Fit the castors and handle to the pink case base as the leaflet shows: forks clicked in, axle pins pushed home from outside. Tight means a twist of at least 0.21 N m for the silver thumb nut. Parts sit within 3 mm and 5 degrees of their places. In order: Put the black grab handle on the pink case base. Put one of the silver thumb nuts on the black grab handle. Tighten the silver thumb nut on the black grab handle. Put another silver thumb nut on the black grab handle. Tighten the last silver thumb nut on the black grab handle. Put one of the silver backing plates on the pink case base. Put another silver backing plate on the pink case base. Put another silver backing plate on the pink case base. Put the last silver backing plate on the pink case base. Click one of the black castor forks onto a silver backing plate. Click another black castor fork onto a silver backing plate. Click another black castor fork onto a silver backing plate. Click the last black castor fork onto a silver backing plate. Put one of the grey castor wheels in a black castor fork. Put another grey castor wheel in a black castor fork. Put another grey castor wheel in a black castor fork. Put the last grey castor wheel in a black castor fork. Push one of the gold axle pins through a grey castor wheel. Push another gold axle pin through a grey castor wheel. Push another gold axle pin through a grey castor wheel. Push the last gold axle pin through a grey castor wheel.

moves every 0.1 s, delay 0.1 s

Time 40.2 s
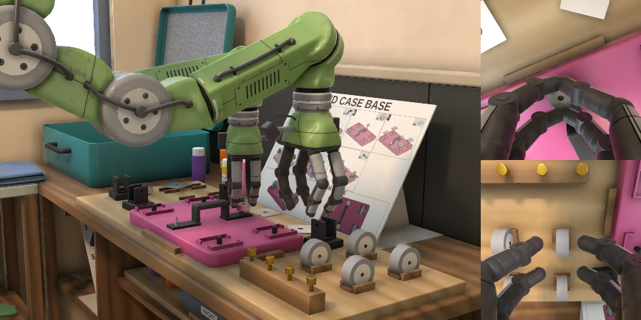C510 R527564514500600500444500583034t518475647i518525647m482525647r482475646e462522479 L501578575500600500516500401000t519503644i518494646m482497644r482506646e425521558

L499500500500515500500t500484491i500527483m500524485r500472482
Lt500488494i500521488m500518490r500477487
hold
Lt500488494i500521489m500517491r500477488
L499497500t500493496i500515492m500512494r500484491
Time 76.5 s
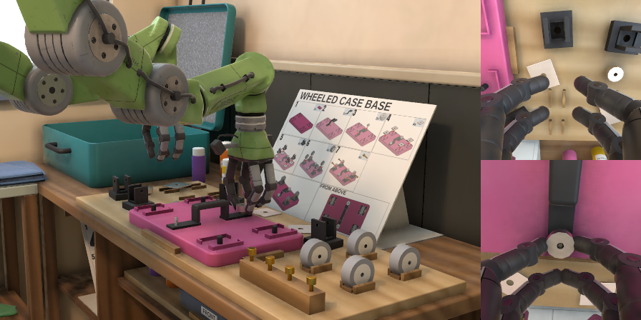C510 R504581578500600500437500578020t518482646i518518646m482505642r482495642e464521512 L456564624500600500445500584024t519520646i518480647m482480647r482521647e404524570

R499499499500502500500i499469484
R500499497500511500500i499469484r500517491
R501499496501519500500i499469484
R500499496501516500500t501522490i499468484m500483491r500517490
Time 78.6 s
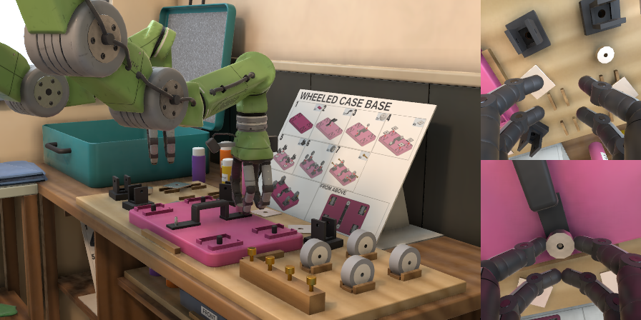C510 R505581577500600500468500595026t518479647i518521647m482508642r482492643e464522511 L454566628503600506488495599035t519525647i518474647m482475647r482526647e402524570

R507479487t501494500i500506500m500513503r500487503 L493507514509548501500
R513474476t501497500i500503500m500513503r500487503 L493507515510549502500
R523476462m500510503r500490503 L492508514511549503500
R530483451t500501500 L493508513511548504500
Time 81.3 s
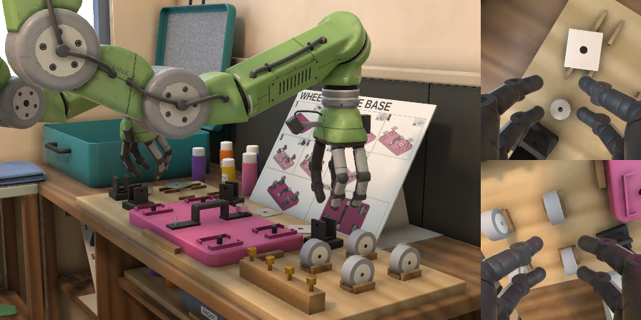C510 R540564522500600500468500595035t518475647i518525647m482525647r482475646e474521486 L445580648517593533589500455035t519525647i518474647m482475647r482526647e392529563

L499517498
L499509500
hold
hold
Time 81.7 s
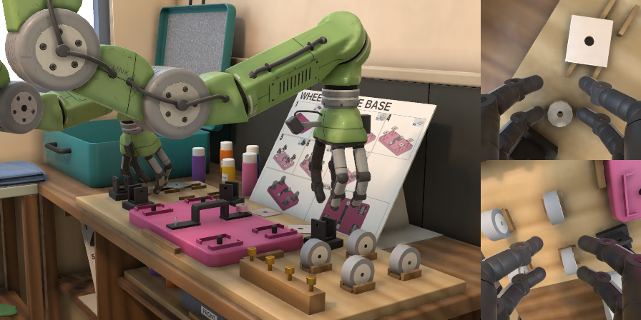C510 R540564522500600500468500595035t518475647i518525647m482525647r482475646e474521486 L445587648516593534589501455035t519525647i518474647m482475647r482526647e392531562

hold
Lt500494500i500505500m500506500r500494500
hold
Lt500494500i500505500m500506500r500494500
Lt500496500i500505500m500505500r500495500
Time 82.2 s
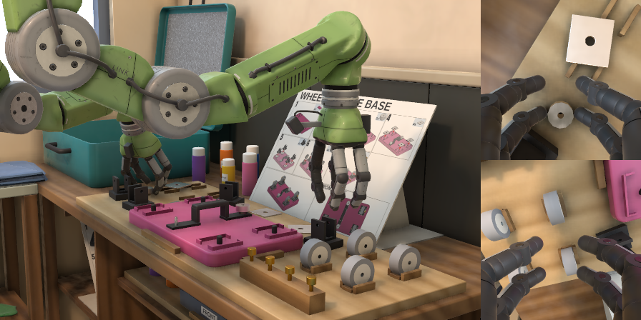C510 R540564522500600500468500595035t518475647i518525647m482525647r482475646e474521486 L445587648517593534589500455030t519522647i518476647m482477647r482523647e392531562

Lt500497499i500503499m500504499r500496499
Lt500494497i500508497m500510496r500490496
L499497499t499500500i500502500m500504499r500496499
L499491499m500504500r500496500
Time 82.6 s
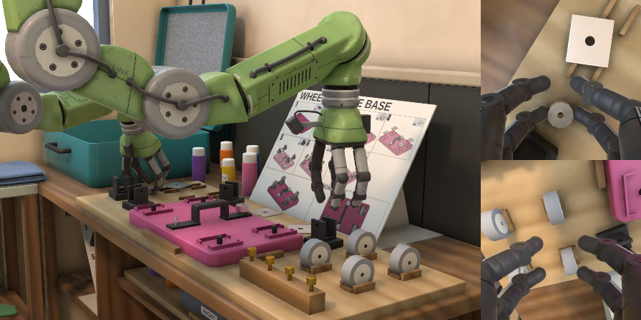C510 R540564522500600500468500595035t518475647i518525647m482525647r482475646e474521486 L445587648517593534589500455017t519515646i518483646m482480647r482520647e392531562

L500481497499498499500t500502501m500505499r500495499
L501471493498495498500m500506499r500494499
L503470483494486497500m500507498r500493498
L506478469490475496500
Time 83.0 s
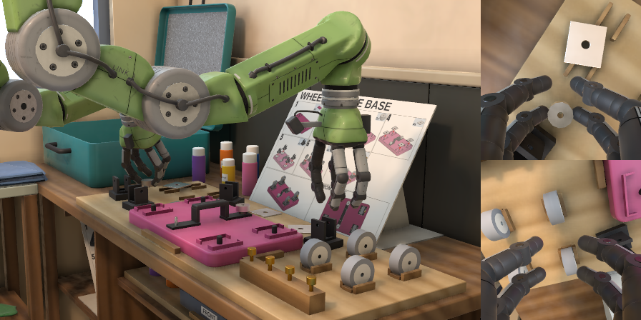C510 R540564522500600500468500595035t518475647i518525647m482525647r482475646e474521486 L445580646517593533591499458017t518516646i518483647m482480648r482520648e391530562

L510486457486464495500m500508498r500492498
L511492450485457495500
L512494447484454497500m500509497r500491497
L512496446485453498500m500510497
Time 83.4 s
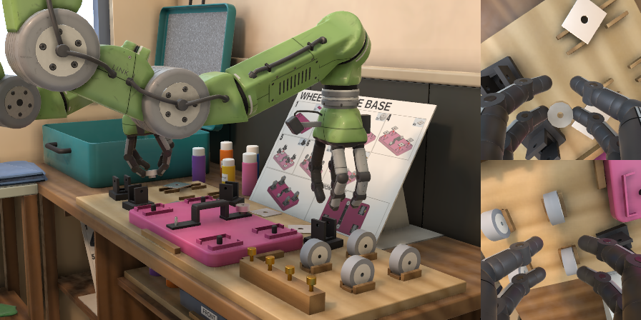C510 R540564522500600500468500595035t518475647i518525647m482525647r482475646e474521486 L449573631511597524599488504017t519516646i518483647m482480648r482519648e392528559

L512495446486452500500r500491497
L512496446487452501500m500511497r500490497
L512496446488452503500m500511496
L512496446489452505500m500512496
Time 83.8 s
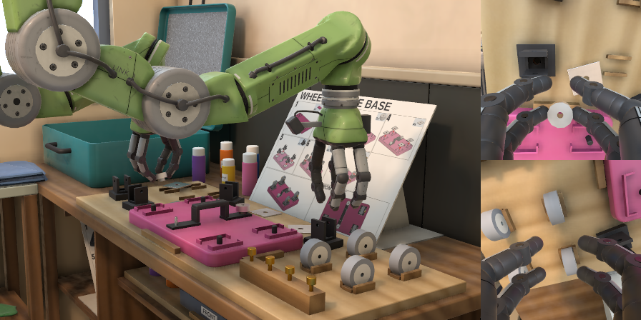C510 R540564522500600500468500595035t518475647i518525647m482525647r482475646e474521486 L454572609501600509574493566017t519516646i518483647m482480648r482519647e394527557

L512495446490452507500r500489496
L512495446492452508500m500513496r500488496
L512496446493452510500
L511496446494452512500m500514495
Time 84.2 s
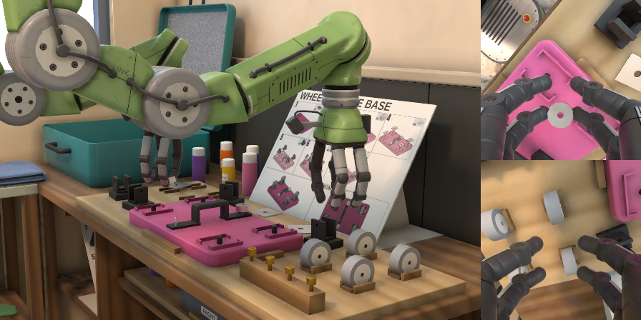C510 R540564522500600500468500595035t518475647i518525647m482525647r482475646e474521486 L459570586492600494516507599017t519516646i518483647m482481647r482519647e397526556

L511496447495453514500r500487495
L511497447496454515500
L510502451497458515500m500515495r500486495
L508510459498465513500
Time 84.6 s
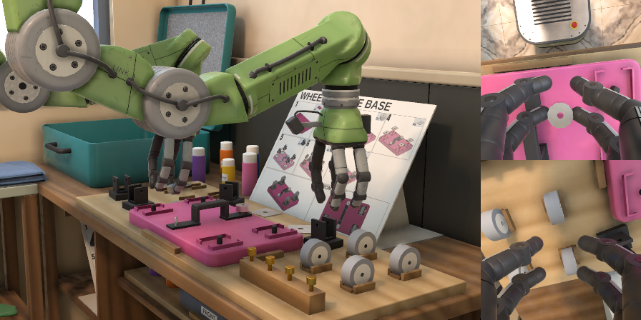C510 R540564522500600500468500595035t518475647i518525647m482525647r482475646e474521486 L464569564483596480450509586017t519516646i518483647m482481647r482519647e402520554

L505514471498475510500m500516494r500486495
L503513484499485506500r500485495
L500509493m500517494
hold
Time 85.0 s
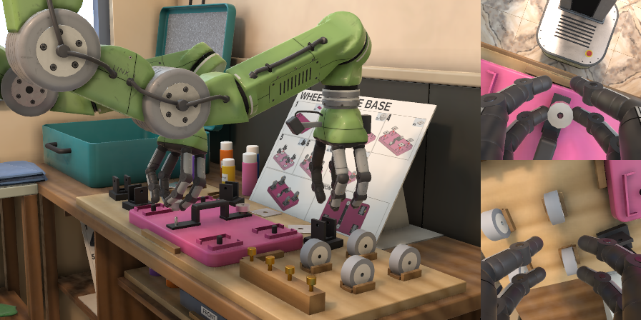C510 R540564522500600500468500595035t518475647i518525647m482525647r482475646e474521486 L467573552478593470421501561017t519516646i518483647m482481647r482519647e406522553

Lr500484494
L499499500m500518493
Lr500483494
L500500501m500519493
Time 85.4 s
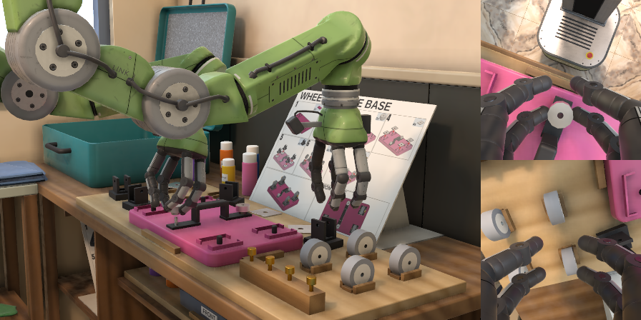C510 R540564522500600500468500595035t518475647i518525647m482525647r482475646e474521486 L467574551478593470420501560017t519516646i518483647m482481647r482519647e406523553

L500502502
L500503502r500482493
L499504501m500520492e501499501
L499504501r500481493e501498501
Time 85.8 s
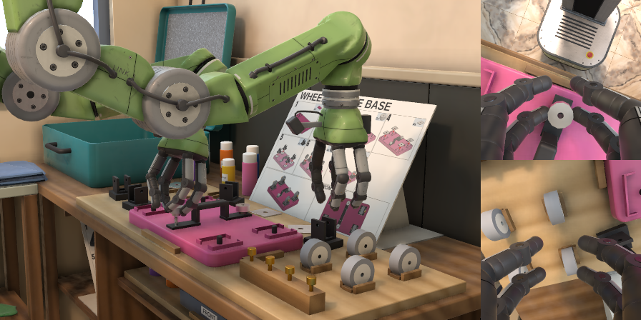C510 R540564522500600500468500595035t518475647i518525647m482525647r482475646e474521486 L468575552478593470420501560017t519516646i518483647m482481647r482519647e406524553

L499504500e500499500
L499503500m500521492e501500500
Lr500480493e501500500
Lm500521491
